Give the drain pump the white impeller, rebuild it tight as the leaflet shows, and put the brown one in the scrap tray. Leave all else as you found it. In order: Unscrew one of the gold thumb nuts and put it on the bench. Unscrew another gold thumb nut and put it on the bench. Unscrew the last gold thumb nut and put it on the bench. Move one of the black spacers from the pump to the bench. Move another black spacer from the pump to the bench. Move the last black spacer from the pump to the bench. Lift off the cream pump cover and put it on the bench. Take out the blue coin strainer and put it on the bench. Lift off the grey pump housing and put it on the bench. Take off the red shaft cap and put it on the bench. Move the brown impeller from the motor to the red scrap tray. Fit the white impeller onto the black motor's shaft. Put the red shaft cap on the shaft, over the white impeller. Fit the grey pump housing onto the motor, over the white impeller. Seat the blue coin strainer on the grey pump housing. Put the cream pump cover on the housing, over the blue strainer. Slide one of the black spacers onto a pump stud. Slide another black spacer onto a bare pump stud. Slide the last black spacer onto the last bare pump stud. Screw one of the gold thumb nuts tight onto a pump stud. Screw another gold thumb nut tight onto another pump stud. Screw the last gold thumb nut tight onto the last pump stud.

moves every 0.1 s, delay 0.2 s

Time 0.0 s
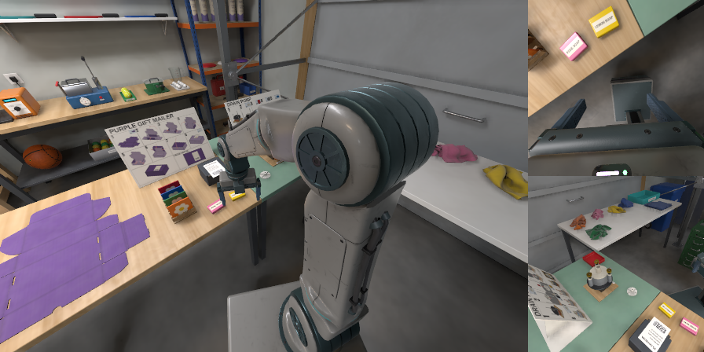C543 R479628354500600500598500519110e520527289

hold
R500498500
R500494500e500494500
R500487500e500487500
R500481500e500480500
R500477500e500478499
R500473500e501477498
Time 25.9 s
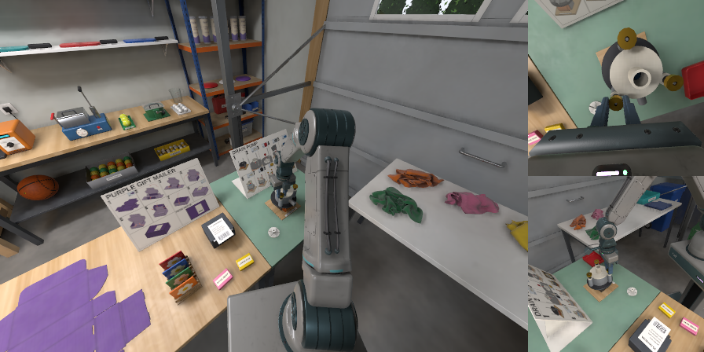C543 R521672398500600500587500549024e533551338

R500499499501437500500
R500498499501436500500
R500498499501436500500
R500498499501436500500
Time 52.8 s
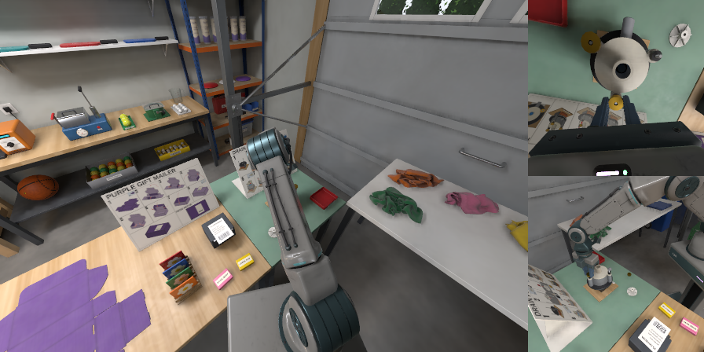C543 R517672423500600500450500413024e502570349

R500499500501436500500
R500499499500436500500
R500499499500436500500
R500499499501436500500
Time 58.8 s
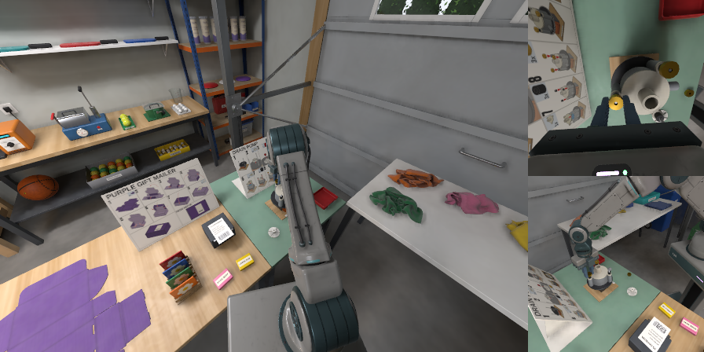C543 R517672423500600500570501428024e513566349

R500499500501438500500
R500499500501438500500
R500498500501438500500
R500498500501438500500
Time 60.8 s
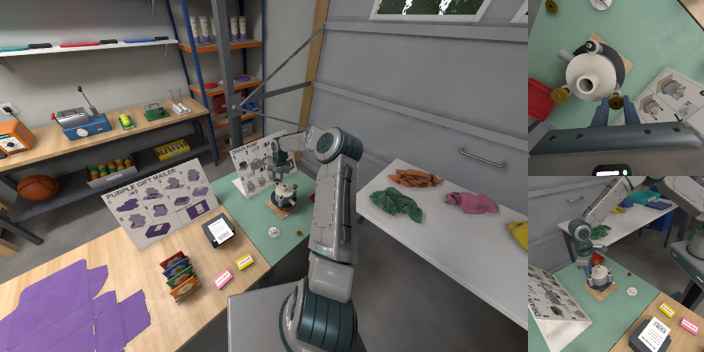C543 R517671423499600501401499516024e548571352

R501484498500502500500
R508478490500512500500
R517480479499524499500
R527486467499535500500
R533493459499541500500
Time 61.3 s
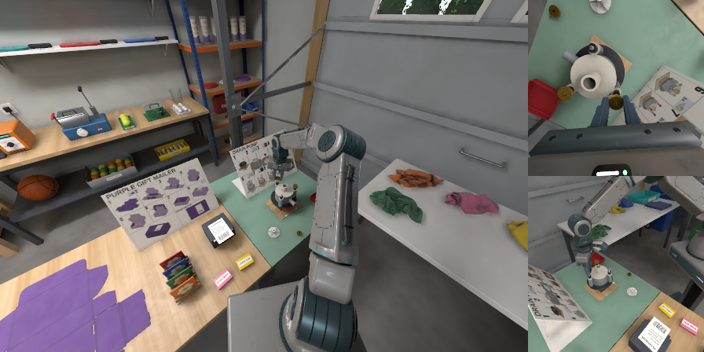C543 R518666422499600501403499522024e548567349

R537501455499544500500
R537508455499544500500
R535516456499544500500
R534522458499544500500
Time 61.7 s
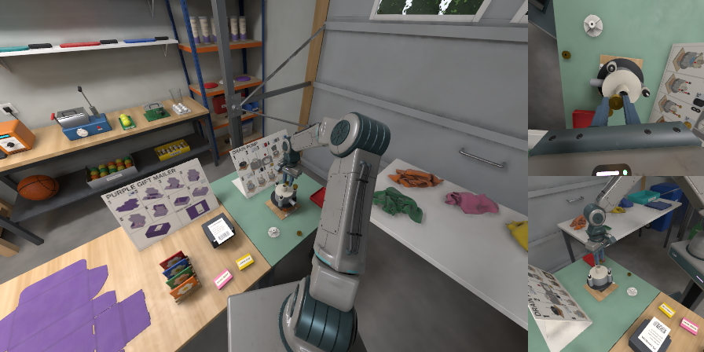C543 R531662407500600501428499570024e551554337

R532529461500544500500
R529535464500544500500
R525542469499544500500
R521547474499544500500
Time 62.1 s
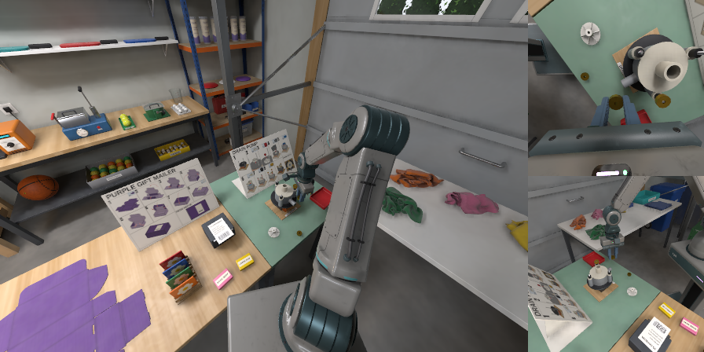C543 R545671390500600501483499598024e551548330

R516552480499545500500
R511554485500543500500
R506548492500537500500
R503539496500529500500
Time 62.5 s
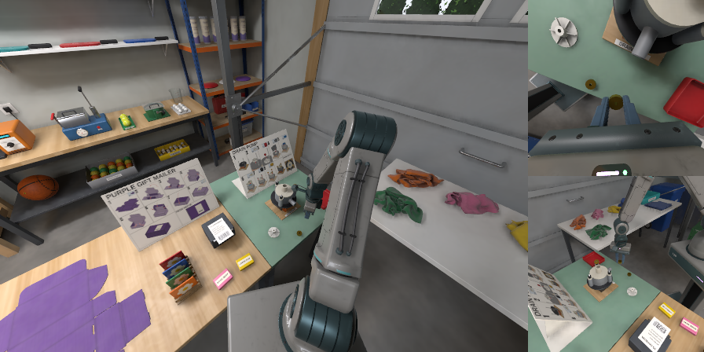C543 R553690379500600500544500590024e551554337

R501526499500517500500
R500516499
R500507500500501500500
hold
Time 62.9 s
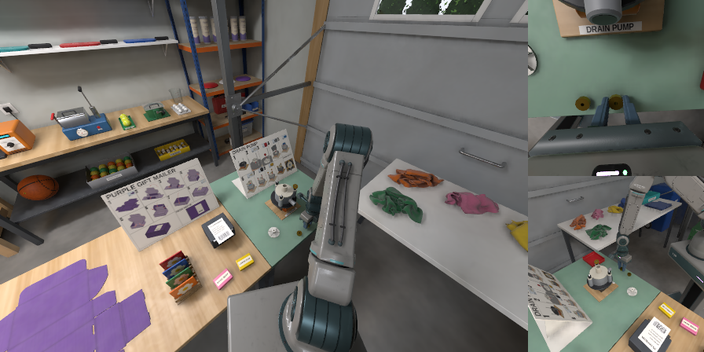C543 R555706376500600500577500564024e550565347

hold
R500500500500500500500
hold
hold
hold
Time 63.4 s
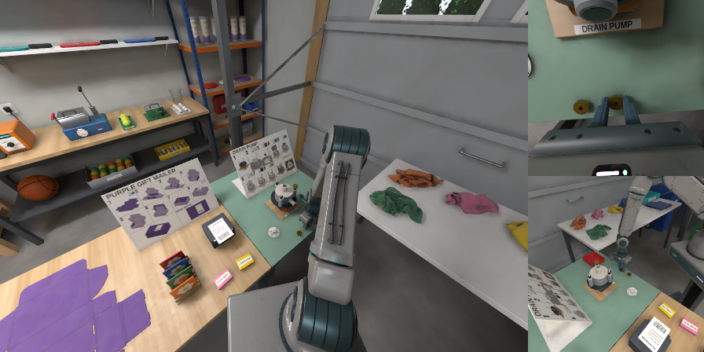C543 R555707377500600501578500563024e550566348

R500500500500499500518
hold
R500500500500500500500
hold
R500498500
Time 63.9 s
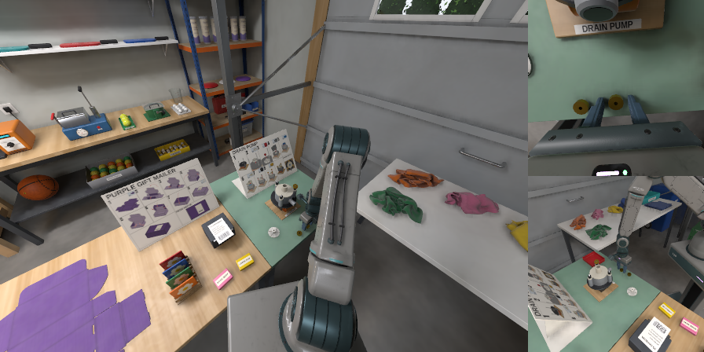C543 R555707377500600501577500563042e550566348

R500492500
R500484500500507500500
R500476501500523500500
R499471503500539500500
R497468506499548500500
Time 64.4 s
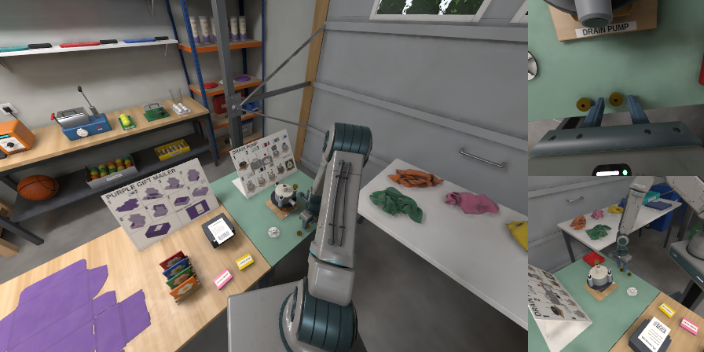C543 R555703377500600501582500558042e549564346

R496467509499552500500
R495468513500553500500
R495469516500553500500
R494470517500553501500
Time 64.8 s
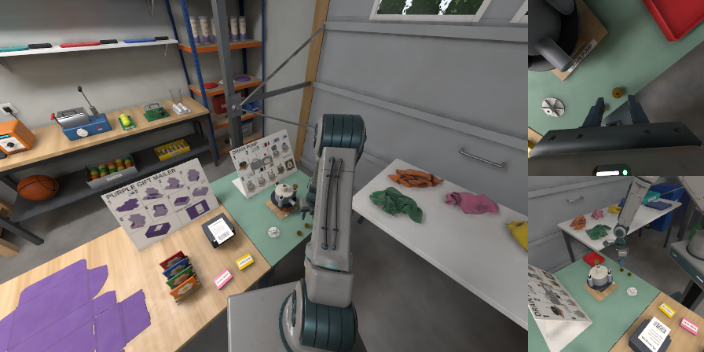C543 R554690379500600500600500494042e540555341

R493471519500553501500
R493473520500553500500
R492474522499553500500
R491476523500553500500
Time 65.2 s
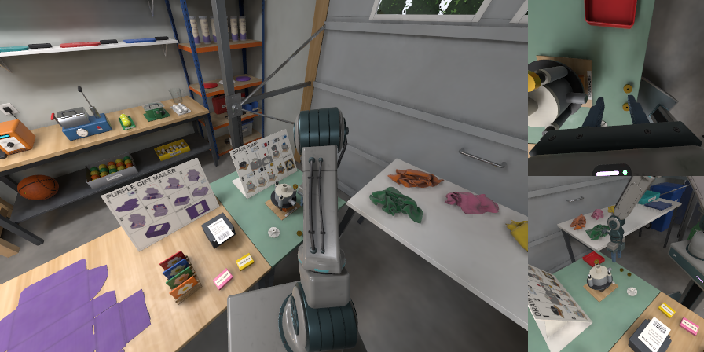C543 R551678387500600501569501427042e528551338

R491477524500553500500
R491479525500553500500
R490480527500553500500
R490482528500554500500
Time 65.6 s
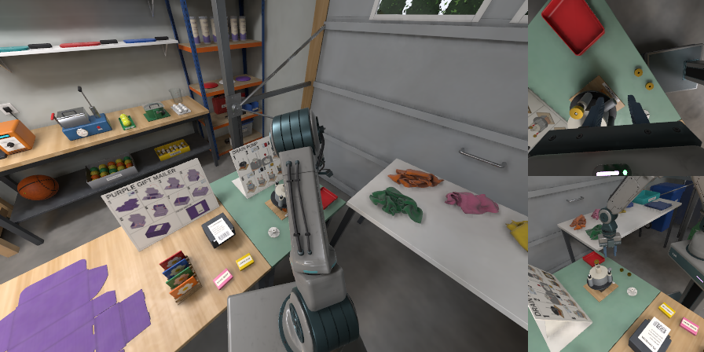C543 R548668396500600501501501400042e516552338

R489485528500553500500
R489490528500551500500
R490497526500546500500
R493505520501539500500
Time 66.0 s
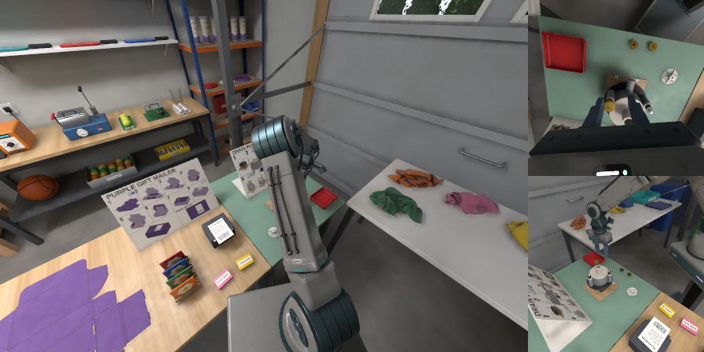C543 R544661407500600500433500426042e506558341

R496514512501530500500
R498521505500518500500
R500525501500508500500
R501523500
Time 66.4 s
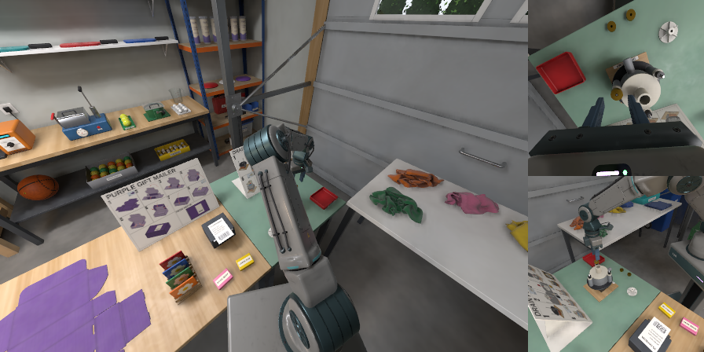C543 R541664414500600501405500468042e500566346

R501517500
R500508500
R500503500500500500460
R500500500500500500460
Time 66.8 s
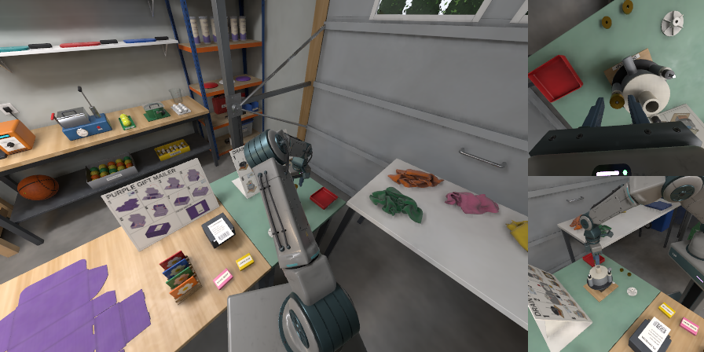C543 R541672415500600500404500471042e500571349

R502500500501500500476
hold
R501500500500500500500
hold
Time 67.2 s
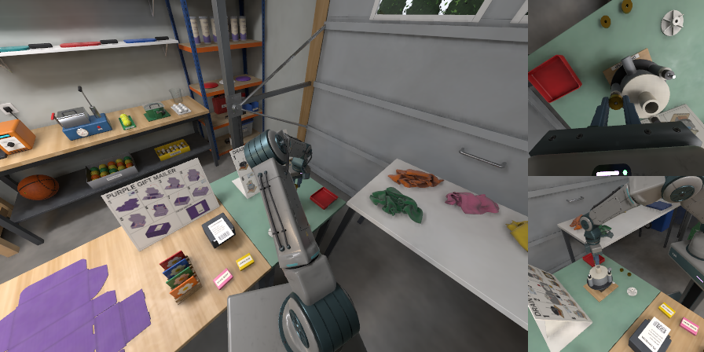C543 R541672414500600501404500471024e500572349

hold
R501500500500475500500
R501500500500451500500e512492499
R501499500500437500500
R501499500500436499500
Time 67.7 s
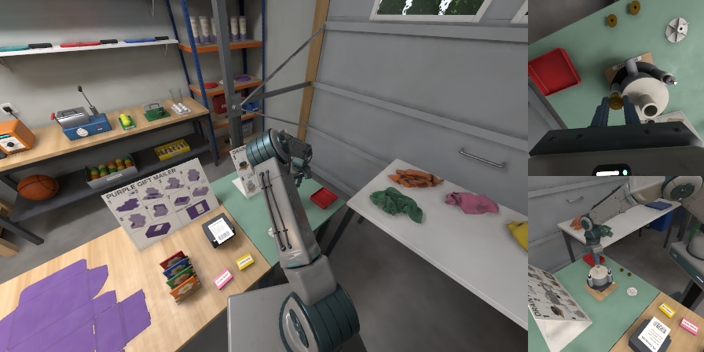C543 R541672415500600501413500452024e501571349

R502499500500435499500
R502499500500436500500
R502499500501436500500
R502499501501436500500
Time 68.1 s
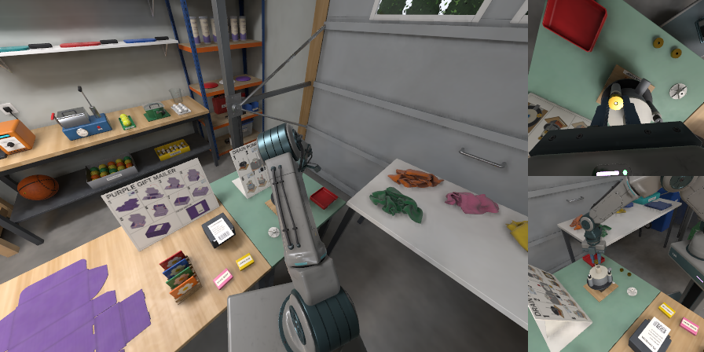C543 R541672414500600500483500401024e508566348

R501499501501436500500
R501499501501436500500
R501499501501436500500
R501499501501436500500
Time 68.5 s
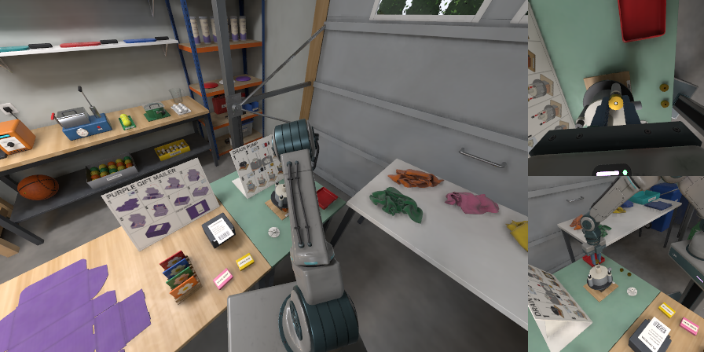C543 R541672414500600500566500425024e517563347

R501499501501436500500
R501499501501436500500
R500499501501436500500
R500499501501436500500e519497498
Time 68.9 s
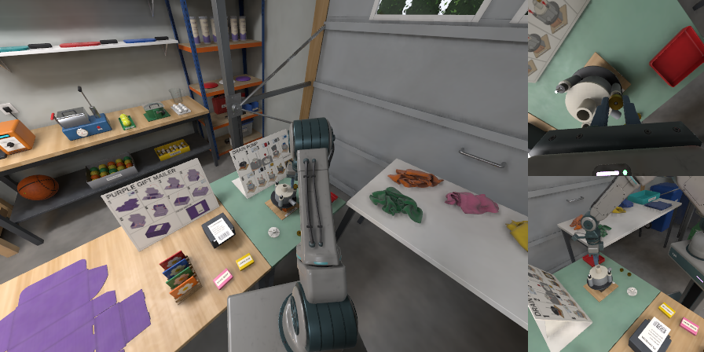C543 R541672414500600500600500505024e526560347

R500499501501436500500
R500498501501436500500
R500498501501436500500
R500498501501436501500
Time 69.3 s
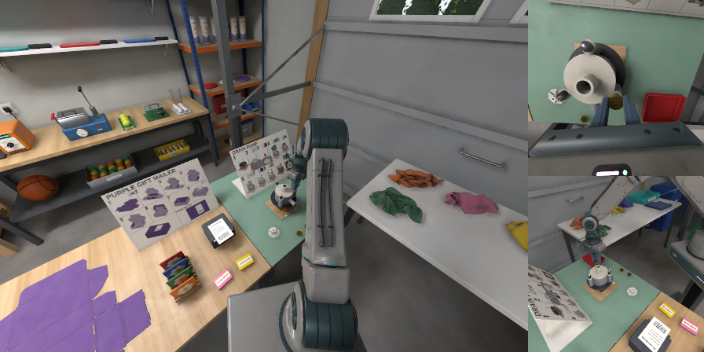C543 R541673414500600500559500581024e534560346

R499498501501436501500
R499498500501436501500
R499498500501436500500
R499498500501440500500
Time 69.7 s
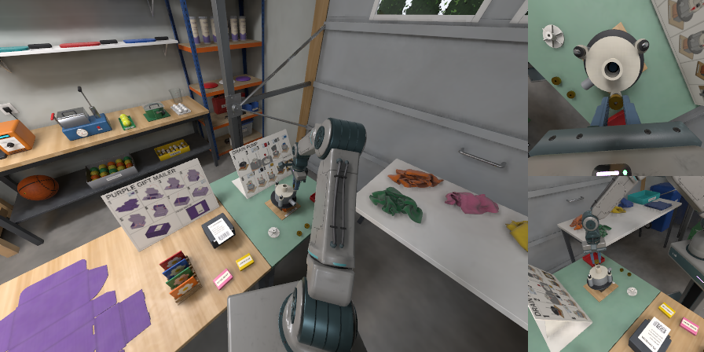C543 R541673414500600500473500596024e543560345

R499498500501461501500
R499498500501484501500
hold
hold
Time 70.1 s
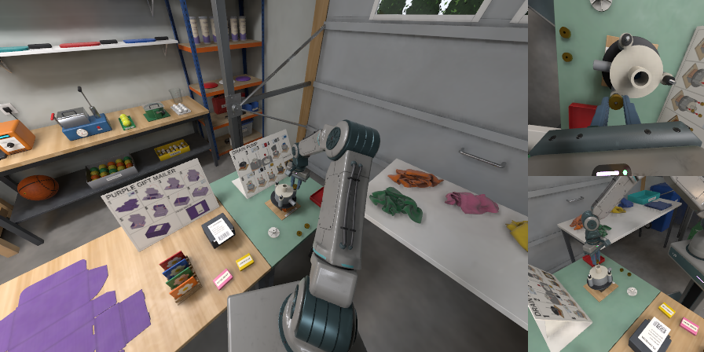C543 R541673414500600500418500558024e551562345

R500500500500500500500
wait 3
R500500500500500500510
hold
hold
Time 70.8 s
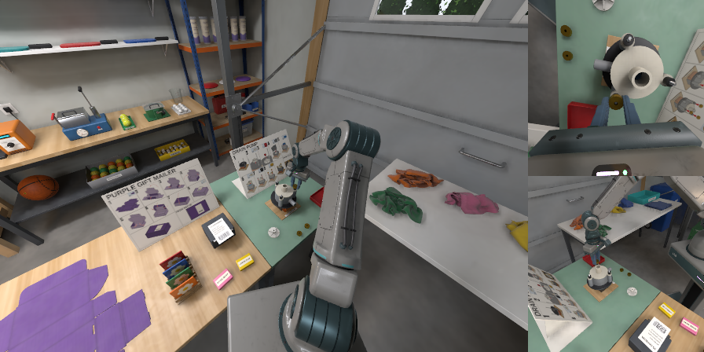C543 R541673414500600500418500557024e552562345

R500500499
R500500499500502500500
R500499500501521501500
R499499500500544501500
R499498500500559500500
